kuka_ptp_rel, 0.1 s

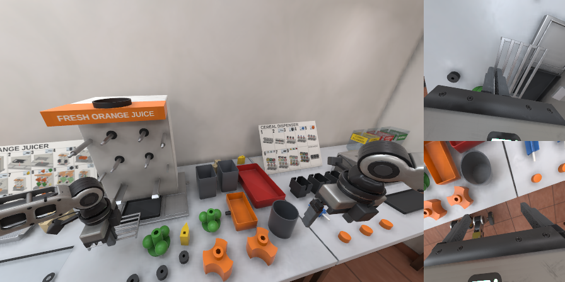R joints 98 85 -96 127 86 -84 -138, 355 -340 195, 16 0 -99, 1 -100 0, 110. L joints 78 59 -97 103 78 -74 -32, 435 283 69, 4 1 -100, 98 19 4, 5. Torso joints 397. Base. Camera 132 -8 543, 90 -8 -42, -9 -100 0

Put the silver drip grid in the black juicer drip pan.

L: PTP_REL {A1 0.02, A2 -3.54, A3 0.67, A4 -4.30, A5 0.92, A6 -0.58, A7 -1.66}
L: GRIP(0.0)
